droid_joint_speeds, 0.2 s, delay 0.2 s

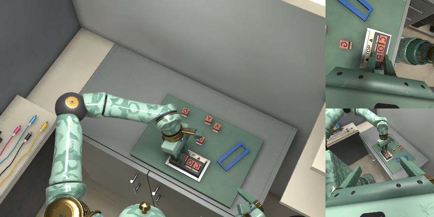R joints 90 32 -23 140 -121 121 -11, 335 -77 391, 30 70 -65, 94 -32 10, 110. L joints 108 44 -111 104 -89 68 -49, 479 139 82, -9 -38 -92, -98 -12 15, 21. Torso joints 260. Base. Camera 72 -129 1470, 33 28 -90, 59 -81 -4

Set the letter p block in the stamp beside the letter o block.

[0.00, 0.00, 0.00, 0.00, 0.00, 0.00, 0.00, 0.00, -0.05, -0.01, 0.01, -0.03, -0.01, -0.06, 0.00, 1.00, 0.000, 0.000, 0.000, 0.00]
